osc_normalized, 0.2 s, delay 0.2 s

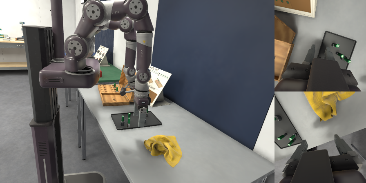R 338 -268 152, 0 0 -100, 1 -100 0, 94. L 429 87 113, 41 12 -91, 26 -97 -1, 36. Base. Camera 128 -992 562, 24 91 -34, 97 -22 9

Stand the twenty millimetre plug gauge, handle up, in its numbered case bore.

[0.001, -0.002, -0.001, 0.000, 0.000, 0.000, -1.00, 0.072, -0.105, -0.066, 0.012, 0.006, -0.046, 0.24, 0.000, 0.000, 0.000]
